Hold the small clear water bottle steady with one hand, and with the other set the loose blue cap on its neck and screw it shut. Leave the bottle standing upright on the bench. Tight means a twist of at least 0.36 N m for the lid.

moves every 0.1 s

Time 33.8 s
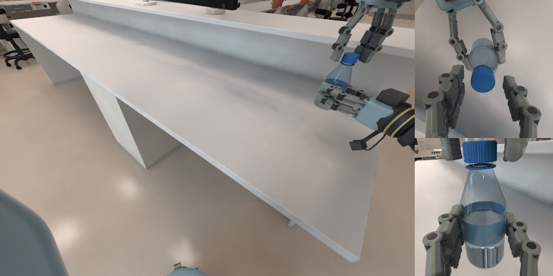C544 R583551350460500592592500540048e564530233 L582532351500600500401500486050e518489306

L497500499498449499500
L497500499495448498500
L497501499492449494500
L498502498489450488500
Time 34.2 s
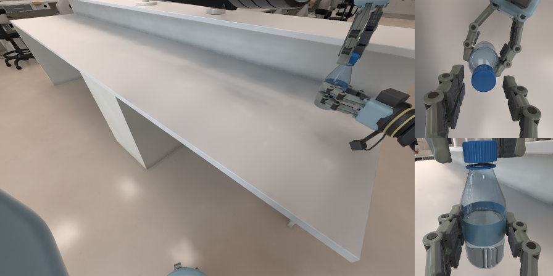C544 R583551350460500592592500540048e564530233 L581532351508600495437501422050e516493307

L497503498488452481500
L498503498490454476500
L498503497493459476500
L499502497496468479500
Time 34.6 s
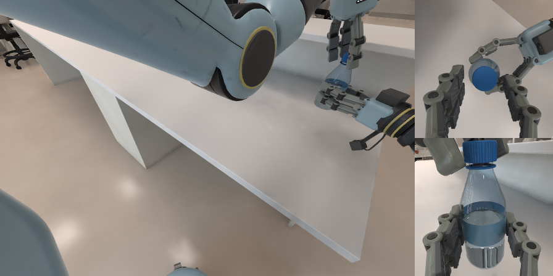C544 R583551350460500592592500540048e564530233 L581534350543590499495501400050e506516303

L500501498499479485465
hold
L500500500500498498500
hold
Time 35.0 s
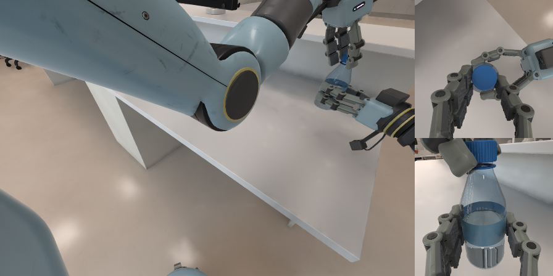C544 R583551350460500592592500540048e564530233 L581534350551586504508500400029e502524298

hold
hold
hold
hold
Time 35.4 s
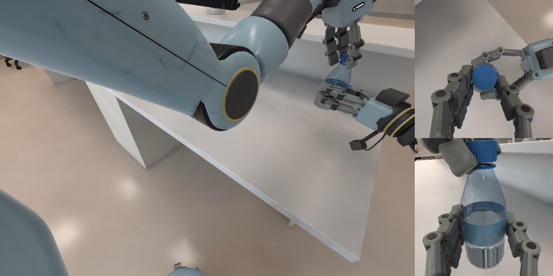C544 R583551350460500592592500540048e564530233 L581534350551586504508500400028e502524298

R500499499501500500521
hold
hold
hold
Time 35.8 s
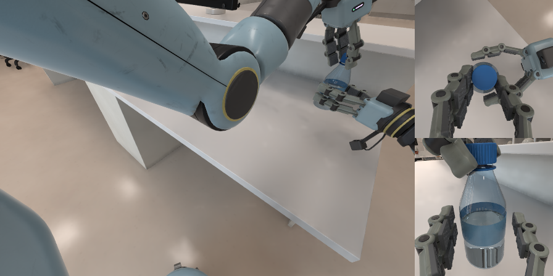C544 R583551350460500592592500540069e564530233 L581534350551586504508500400028e502524298

hold
hold
R502500495500500500534 L495499502500498500500
R506499486 L487500508500496500500
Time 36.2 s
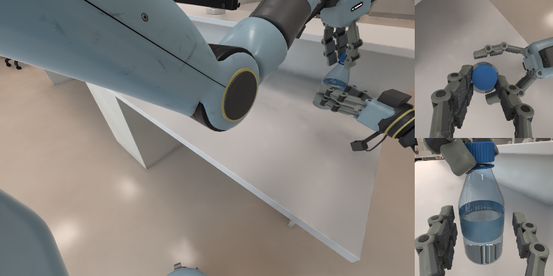C544 R583551350460500592592500540070e564531233 L580534351551586505509500400028e502524298

R512499474 L475502516500493500500
R518499461 L465502522500490500500
R517500460 L458503527500487500500
R512500471 L454503530500485500500
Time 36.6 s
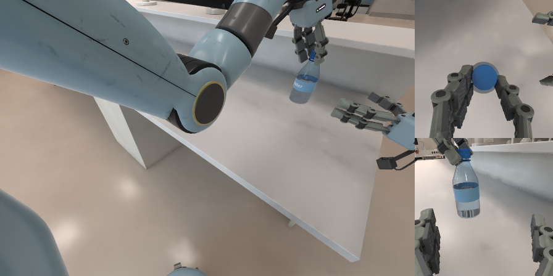C544 R589551336460500592592500540103e563539222 L567535359550586512523500403028e493529303

R506499486 L451504532500485500500
R502499495 L450504532500485500500
L451504532500485500500
L451504532500485501500
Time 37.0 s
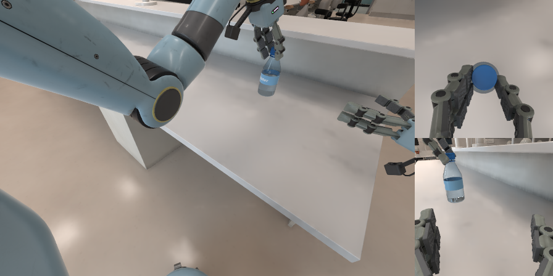C544 R591551332460500592592500540103e564541219 L544537375546586524546500411028e476533311

L451504532500485501500
L451503532500485500500
L450504531500485500500
L450504531500485500500
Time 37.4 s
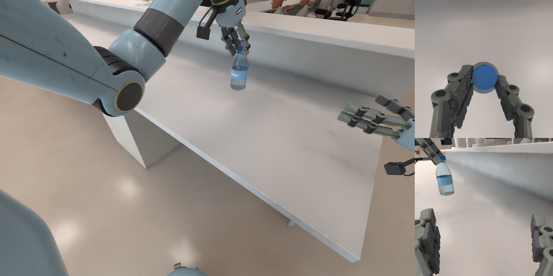C544 R591551332460500592592500540103e564541219 L523539388540586533564500424028e458532318

L450503531500485501500
L451503532501485501500
L451504531501484500500
L450504531500484500500
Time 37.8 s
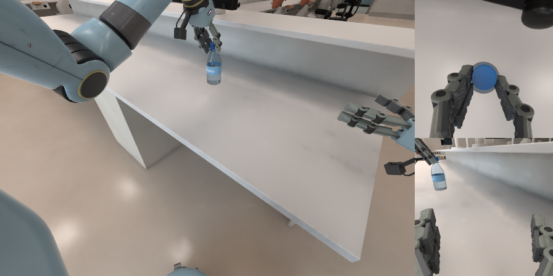C544 R591551332460500592592500540103e564541219 L503541402531586541580500440028e441528323

L450503531500485500500
L450503531500485500500
L451503531500485501500
L450503531501485501500
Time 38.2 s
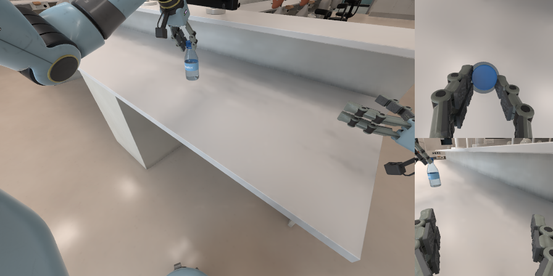C544 R591551332460500592592500540103e564541219 L484542414523586546590499456028e429521326

L451503531501485501500
L450503531500485500500
L451503531500484500500
L451503530501484501500
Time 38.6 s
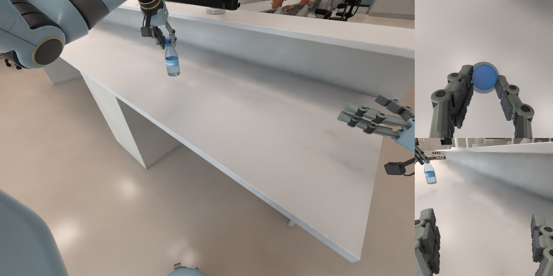C544 R591551332460500592592500540103e564541219 L461544429511586550598499480028e423514329

L451503530501485501500
L451502531501485501500
L456507528501486501500
L465515522501489501500
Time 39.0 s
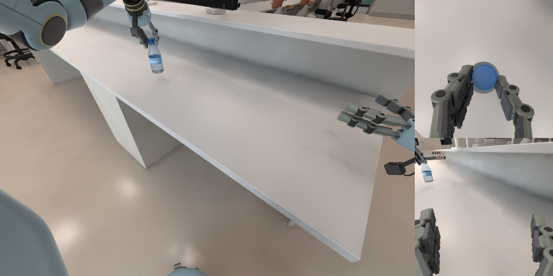C544 R591551332460500592592500540103e564541219 L441547442500586551600500500028e426508334

L478518514500493501500
L490514506
L499509500
L502506498501500500500
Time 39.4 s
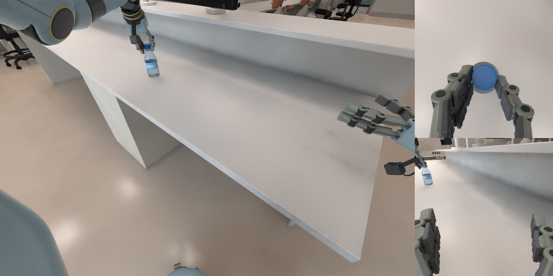C544 R591551332460500592592500540103e564541219 L437553444497586551600500505028e429507336

L502503499
L501500500500500500500
hold
hold
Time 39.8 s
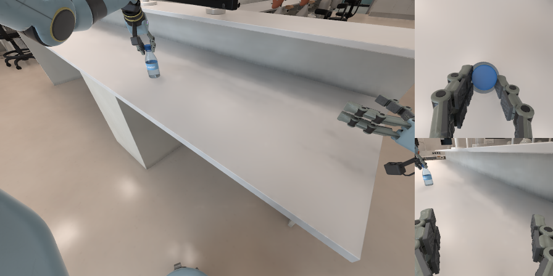C544 R591551332460500592592500540103e564541219 L437554444497586551600500505028e429507335

hold
L500499499500500500523
hold
hold
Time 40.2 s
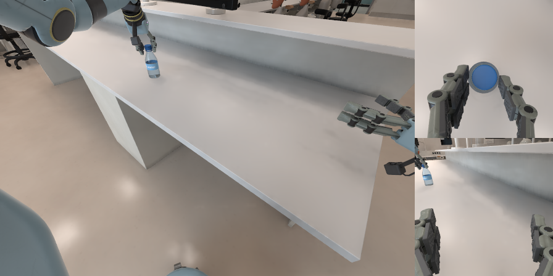C544 R591551332460500592592500540103e564541219 L437553444497586551600500505045e429507335

hold
L500500500
hold
L500495497500500500528
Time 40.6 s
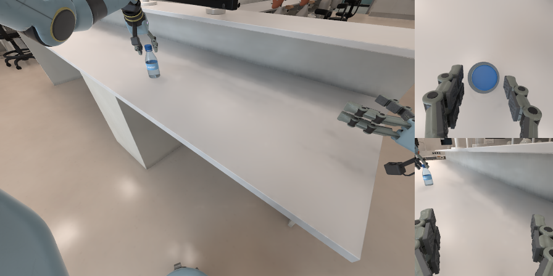C544 R591551332460500592592500540103e564541219 L437554444497586551600500505052e429507336

L500488493
L500480488
L500473483
L500468481
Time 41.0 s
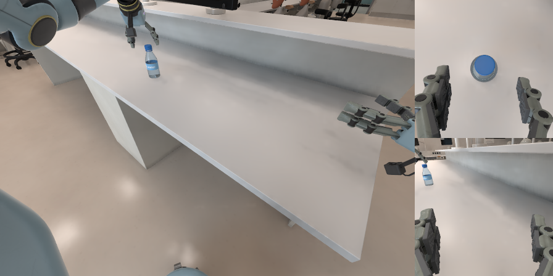C544 R591551332460500592592500540103e564541219 L437546440497586552600501505080e422508333

L501467480
L501471481
L501476485
L500484490
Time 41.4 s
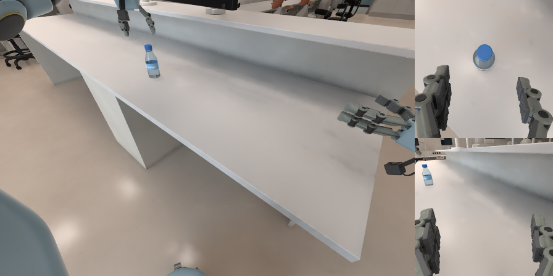C544 R591551332460500592592500540103e564541219 L438533432497585552600501505080e412505330

hold
hold
L500500500
hold
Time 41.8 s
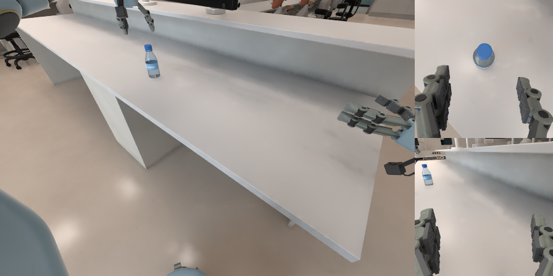C544 R591551332460500592592500540103e564541219 L438532431497586552600500505080e411504330

hold
hold
hold
hold
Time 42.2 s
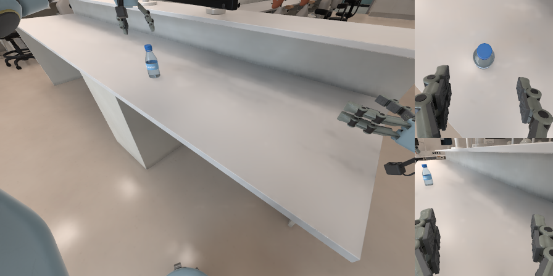C544 R591551332460500592592500540103e564541219 L438532431497586551600500505080e411504330

hold
hold
hold
hold
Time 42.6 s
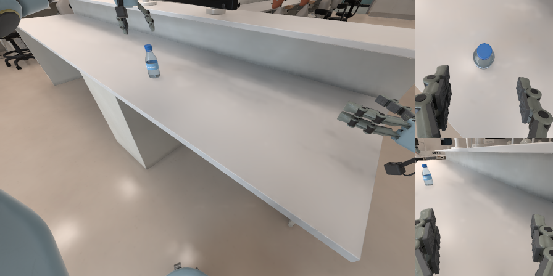C544 R591551332460500592592500540103e564541219 L438532431497586551600500505080e411504330

done
